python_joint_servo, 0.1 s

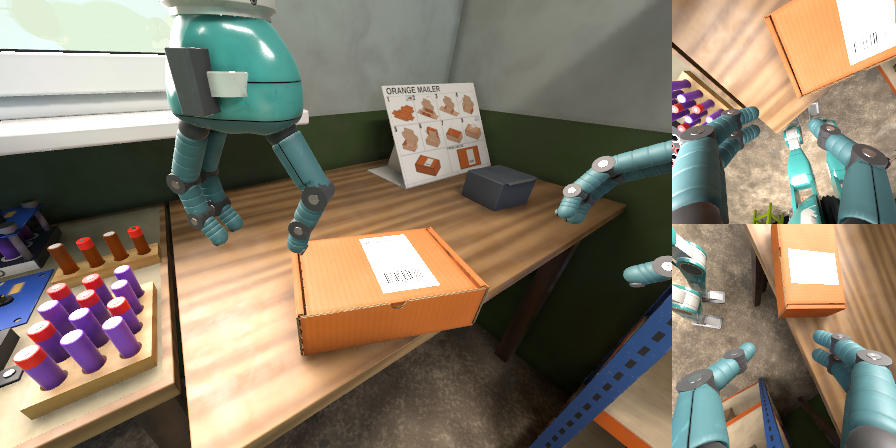R joints 128 89 -146 118 -40 23 170, 411 -274 162, 18 50 -85, 95 13 28, 63, tips 0 -41 145, 12 40 147, -12 40 147. L joints 91 46 -71 117 83 -91 163, 390 68 185, 4 2 -100, -29 -96 -3, 54, tips 0 36 145, 12 -35 146, -12 -35 147. Torso joints 458. Base. Head 0 31. Camera 196 0 307, 86 0 -51, 0 -100 0
right.servo_j([2.230, 1.555, -2.554, 2.056, -0.701, 0.402, 2.961])
right.gripper.move(0.063)
right.move_thumb(0.000, -0.041, 0.145)
right.move_index(0.012, 0.040, 0.147)
right.move_middle(-0.012, 0.040, 0.147)
left.servo_j([1.582, 0.808, -1.238, 2.043, 1.449, -1.586, 2.841])
left.gripper.move(0.054)
left.move_thumb(0.000, 0.036, 0.145)
left.move_index(0.012, -0.035, 0.146)
left.move_middle(-0.012, -0.035, 0.147)
torso.move(0.458)
base.move(0.000, 0.000, 0.000)
head.move(-0.002, 0.541)

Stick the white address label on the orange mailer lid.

right.servo_j([2.232, 1.555, -2.555, 2.056, -0.702, 0.402, 2.962])
right.gripper.move(0.064)
left.servo_j([1.581, 0.814, -1.237, 2.047, 1.455, -1.590, 2.840])
left.gripper.move(0.055)
left.move_thumb(0.000, 0.037, 0.145)
left.move_index(0.012, -0.036, 0.146)
left.move_middle(-0.012, -0.036, 0.147)
head.move(-0.003, 0.541)
